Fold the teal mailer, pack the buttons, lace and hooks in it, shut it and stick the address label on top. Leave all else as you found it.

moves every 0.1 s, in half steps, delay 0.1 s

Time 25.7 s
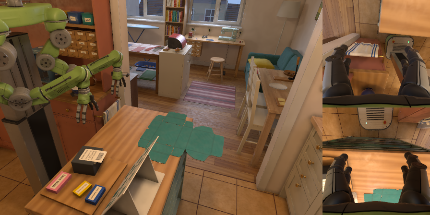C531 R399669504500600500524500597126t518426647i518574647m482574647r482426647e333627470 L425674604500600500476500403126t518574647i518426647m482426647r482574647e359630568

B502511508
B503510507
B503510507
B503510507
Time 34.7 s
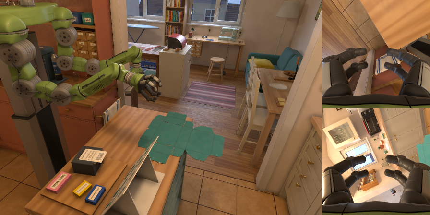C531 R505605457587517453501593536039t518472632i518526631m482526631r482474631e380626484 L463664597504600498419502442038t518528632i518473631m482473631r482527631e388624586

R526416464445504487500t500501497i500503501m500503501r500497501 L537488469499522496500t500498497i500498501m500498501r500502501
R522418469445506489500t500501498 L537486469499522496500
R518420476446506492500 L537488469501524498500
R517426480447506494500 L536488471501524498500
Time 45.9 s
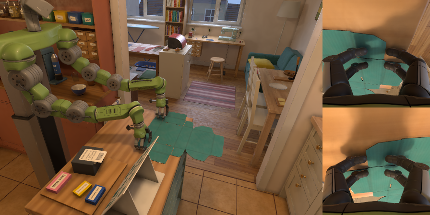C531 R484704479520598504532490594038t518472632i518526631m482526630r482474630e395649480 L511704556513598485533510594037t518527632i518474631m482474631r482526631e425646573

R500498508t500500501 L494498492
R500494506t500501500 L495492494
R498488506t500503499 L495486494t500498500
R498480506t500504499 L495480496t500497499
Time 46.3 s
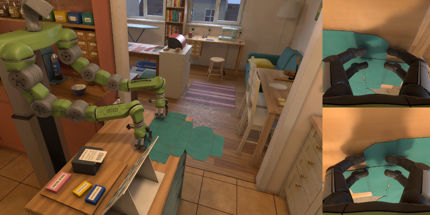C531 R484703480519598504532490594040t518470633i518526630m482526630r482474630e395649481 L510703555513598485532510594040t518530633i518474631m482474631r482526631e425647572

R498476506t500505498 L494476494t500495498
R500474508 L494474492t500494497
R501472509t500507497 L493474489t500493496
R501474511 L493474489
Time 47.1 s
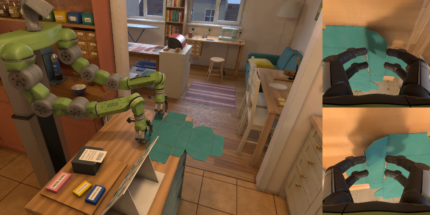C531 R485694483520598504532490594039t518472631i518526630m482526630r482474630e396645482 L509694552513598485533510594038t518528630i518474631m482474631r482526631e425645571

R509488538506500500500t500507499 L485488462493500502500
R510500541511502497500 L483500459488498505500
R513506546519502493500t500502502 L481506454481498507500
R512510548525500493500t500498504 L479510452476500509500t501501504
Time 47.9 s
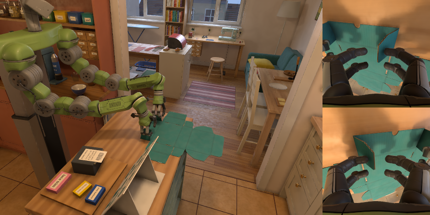C531 R491692500526593524531468590034t519477630i518526630m482526630r482474630e398644483 L504692536506593465531532590033t519523630i518474631m482474631r482526631e424645569

R504518522526502489500t500497502 L486518477473500506500t500503502
R503520518523500493500 L491520482477500507500t500502501
R502522513516500495500t500499500 L493520487483500507500
R503522509509500497500 L495520490491500503500t499501499
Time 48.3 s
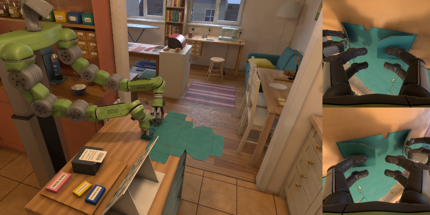C531 R493696506532584543528448581038t519473633i518526630m482526630r482474630e395649481 L501696529499584446528552581037t519527633i518474631m482474631r482526631e424646572

R500518506505500497500t500500499 L495516494
R499510504 L493510496t499500499
R496494501495500503500t499501499 L496492499505500497500
R495468496488500505500 L499466504511500497500
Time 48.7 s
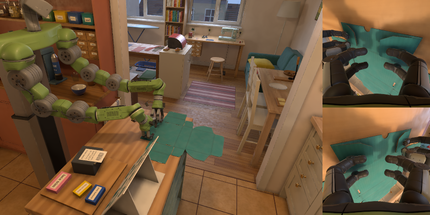C531 R494698507534583545527446579038t519473632i518526630m482526630r482474630e395650481 L501698528499583445528553580038t518528631i518474631m482474631r482526631e425646572

R493430481482500505500 L505430518516500495500t500499499
R486408471479500506500t500501499 L507408531519500491500
R487430475486500504500 L502430526514500494500
R491468489 L499468510
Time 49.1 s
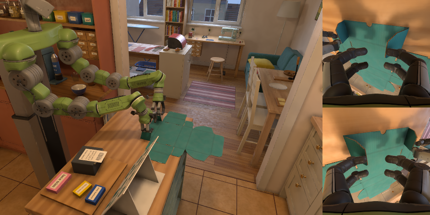C531 R492684502530589534529458586037t518474631i518526630m482526630r482474630e396644482 L503684533504589455530542586037t518527630i518474631m482474631r482526631e424643571

R497494497497500501500
hold
hold
hold
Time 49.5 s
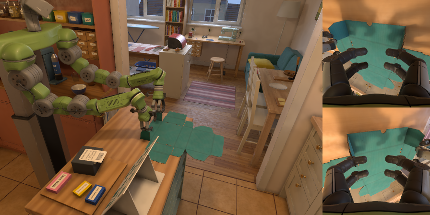C531 R492683502529590532530459586036t518474630i518526630m482526630r482474630e397642482 L503683534503590456530541586037t518527630i518474631m482474631r482526631e425641571

hold
hold
hold
R496498499
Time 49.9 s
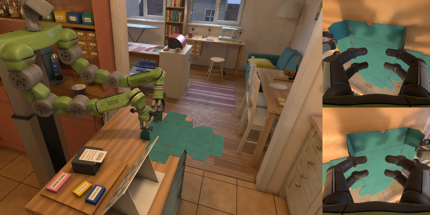C531 R492683502529590532530459586036t518474630i518526630m482526630r482474630e397642482 L503682534503590456530541586037t518527630i518474631m482474631r482526631e425641571

hold
hold
hold
R486502490486500504500t500504500i500496500m500496500r500504500 L494502513514500494500t500496500i500505500m500504500r500496500e495512494
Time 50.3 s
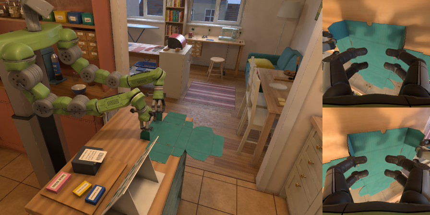C531 R492683502529590532530459586036t518474630i518526630m482526630r482474630e397642482 L503683534503590456530541586037t518527630i518474631m482474631r482526631e425641571

R477504480472500510500i500495500 L494504527528500490500t500495500m500505500r500495500e490516486
R474504477467500513500t500504500m500495500r500505500 L492504533533500489500e486514483
R476504476467500511500t500503499i500494498m500494498r500506498 L492504533533500489500t500499499i500503498m500503499r500497499e486512483
R475508478467500511500t500499500i500499500m500499500r500501500 L492508531535500488500t500495498i500510496m500509496r500491496e485516481
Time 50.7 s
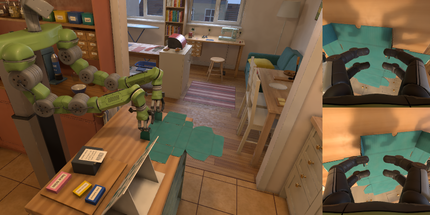C531 R488684498524596517531475592029t518478630i518522630m482523630r482477630e397641485 L502684539509595471532525592028t518522630i518478631m482478630r482522630e423644569

R477512480467500511500t500500499i500496499m500497499r500503499e505494512 L496512528533498489500t500501500i500501500m500501500r500499500e487520481
R484522485477500507500t500505497i500490496m500490496r500510496e508508515 L496524520523500493500t500498499i500505498m500506498r500494498e495510488
R490536491488500505500t500501500i500499500m500499500r500501500 L496536511512500495500t500501501i500495502m500496502r500504502
R495546496i500504502m500503502r500497502 L496544505
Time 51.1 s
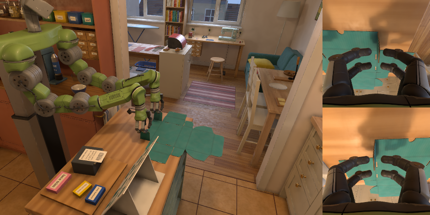C531 R484688493517598496532499595018t518481628i518515628m482516628r482484628e397641488 L502688546516599493532501595021t518521629i518483629m482483629r482517629e420648566

R496546499 L496544501
R496528499t500499501 L496528499
hold
hold
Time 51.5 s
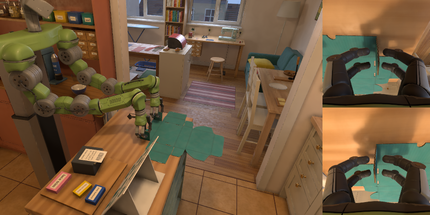C531 R483696492516599495532500595026t518479630i518521631m482520631r482479631e397645488 L502696546517598494532500595026t518521630i518479630m482479630r482521630e418652566

hold
hold
hold
R500500500
R500500500 L498500499
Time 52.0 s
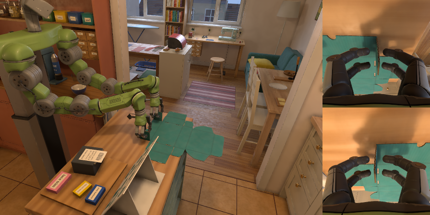C531 R483696492516598495532500595026t518479630i518521631m482521631r482479631e396645488 L502696546517598494532500595026t518521630i518479630m482479630r482521630e418652566

hold
hold
hold
Rt500507500i500495500m500495500r500505500 L497498501t500494500i500505500m500505500r500495500
hold
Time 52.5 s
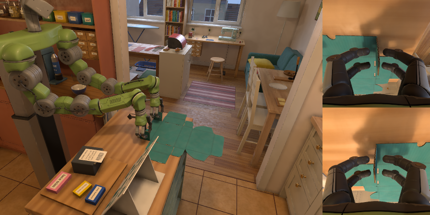C531 R484696492516598495532500595026t518479630i518521631m482521631r482479631e397645488 L502696546517598494532500595026t518521630i518479630m482479630r482521630e418652566

Ri500495500m500495500r500505500 Li500505500
Rt500503500i500495500m500495500r500505500 Lt500497500i500505500m500505500r500495500
Ri500495500m500495500r500505500 Li500505500m500505500r500495500
Rt500502500i500495500m500495500r500505500 Lt500498500i500505500
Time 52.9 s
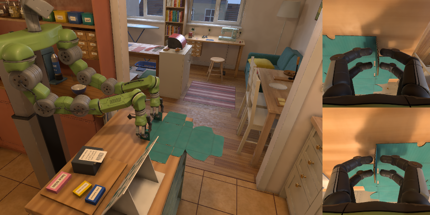C531 R484696492516598495532500595013t518486631i518515631m482515631r482485631e397645488 L502696546517598494532500595013t518514630i518485631m482485630r482515630e418652566

Rt500503500i500495500m500495500r500505500 Lt500497500i500505500m500505500r500495500
Rt500503500i500495500m500495500r500505500 Lt500497500i500505500m500505500r500495500
Rt500504500i500495500m500495500r500505500 Lt500497500i500505500
Rt500504500i500495500m500495500r500505500 Lt500496500i500505500m500505500r500495500
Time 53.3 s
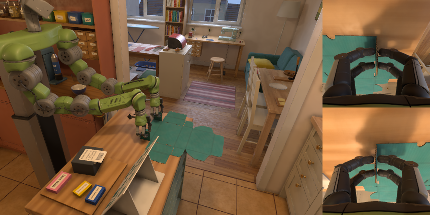C531 R484696492516598495532500595004t518489631i518509631m482509631r482491631e397645488 L502696546517598494532500595004t518511630i518491631m482491630r482509630e418652566

Rt500504500i500498500m500499500r500500499 Lt500496500i500502500m500505500r500500501
Rt500499500i500499499m500499499r500502499 Lt500496500i500499500m500499500r500501500
Rt500503497i500493495m500493495r500508495 Lt500499499i500504498m500503498r500496498
Rt500506495i500487492m500487492r500513492 Lt500496496i500510494m500509494r500489494
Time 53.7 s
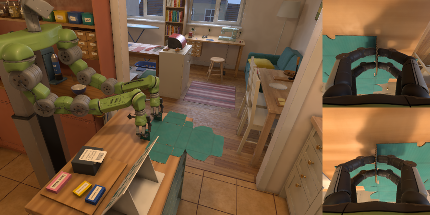C531 R484696492516598495532500595001t518491631i518508631m482508631r482491631e397645488 L502696546517598494532500595001t518508631i518492631m482492631r482509631e418652566

Rt500509493i500484489m500484489r500516489 Lt500493494i500516490m500515490r500485491
Rt500508494i500485490m500485490r500516490 Lt500492494i500516489m500515490r500485490
Ri500486491 Li500515490
Rt501508495
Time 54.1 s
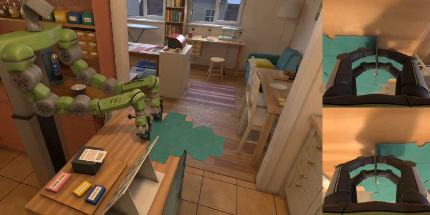C531 R484696492517598495532500595000t518492629i518507630m482507630r482492630e397645488 L502696546517598494532500595000t518508629i518493630m482493630r482508630e418652566

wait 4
R496498499 L496498501
R492498500 L491498501
R485498500500498500500 L480498502502498501500
R477498501500496500500 L472498504502496501500
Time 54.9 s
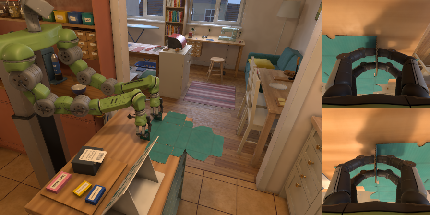C531 R483696492516599495532499595000t519492629i518507630m482507630r482492630e396645488 L501696546517598494532500595000t518508629i518493630m482493630r482508630e417652566

R468498501498494499500 L461498505500496500500
R464498501498494499500 L451498508500496500500
R457498503499494502500 L443498509500494500500
R453498504499492502500 L436498510502492501500
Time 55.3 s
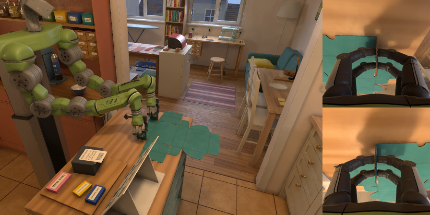C531 R478696493517598495529500596000t519493629i518507630m482507630r482492631e391648488 L494696547517598495529500596000t518508629i518493630m482493630r482508630e411657567

R449498503500490500500 L432498508502492501500
R444500504500490500500 L430498510500492500500
R444500504500492500500 L427500511499492502500
R444500504499490502500 L426500510501490503500
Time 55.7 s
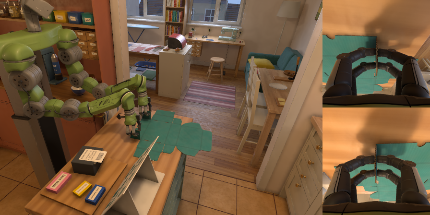C531 R467696494517598497523499597000t519493629i518507630m482507630r482492631e381652487 L480696549518598496523500597000t518508629i518493630m482493630r482508630e399663569

R446500506499490502500 L428500509501490503500
R448500505499492502500 L431500508502492501500
R453500504499492502500 L437500508500494500500
R457500503500492500500 L443498508499494502500
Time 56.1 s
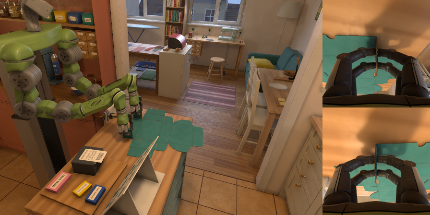C531 R456696495517598498516499599000t519493630i518507630m482507630r482492631e371655487 L465696551518598497516500599000t518508629i518493630m482493630r482508630e386667571

R463500503500494500500e482502499 L450498506501494503500e464510508
R470498503499494502500e479506500 L459500504502494501500e467502506
R476500503e484508499 L470500503e473498506
R485500502498498499500 L480498504
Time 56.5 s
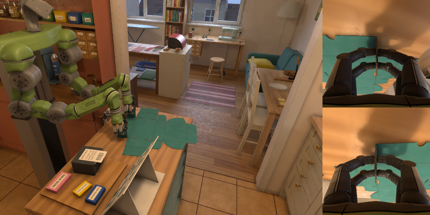C531 R449696496517598499512499599000t519492630i518507630m482507630r482493631e364656486 L455696552518598498511500599000t518508629i518493630m482493630r482508630e377668573

R489502501 L487500502
L495500503500498500500
L497500501
hold
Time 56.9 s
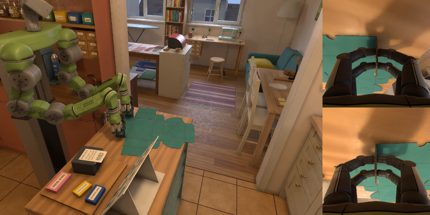C531 R446696496517598498510500599000t519493630i518507630m482507630r482492631e362657486 L452696552518598498510500600000t518508629i518493630m482493630r482508630e374668574

hold
Rt500504498i500492496m500492496r500509495 Lt500496498i500508496m500508496r500492496
Rt500501500i500499500m500499500r500501500 Lt500501500i500501500m500501500r500499500
Rt500499500i500501500m500501500r500499500 Li500499500m500499500r500501500
Rt500498500i500502500m500502500r500498500 Lt500502500i500498500m500498500r500502500
Rt500498499i500502499m500502499r500498499 L498498499t500502499i500498499m500498499r500502499
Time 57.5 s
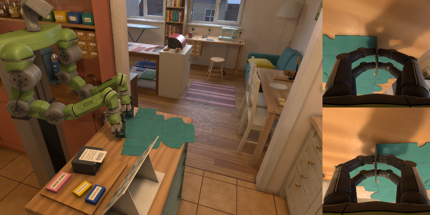C531 R446696496517598498511500599001t519491630i518508631m482508631r482491631e362657486 L452696553518598498509500600001t518509630i518492631m482492631r482509631e374668574

Rt500497499i500503499m500503499r500497499 Lt500503499i500497499m500497499r500503499
Rt500492500i500509500m500509500r500491500 Lt500508500i500490500m500491500r500508500
Rt500486502i500514500m500514500r500487500 Lt500513502i500485500m500486500r500513500
R498498499t500486501i500515500m500515500r500486500 Lt501513501i500485500m500485500r500514500
Ri500510500m500510500 Li500490500m500489500r500510500
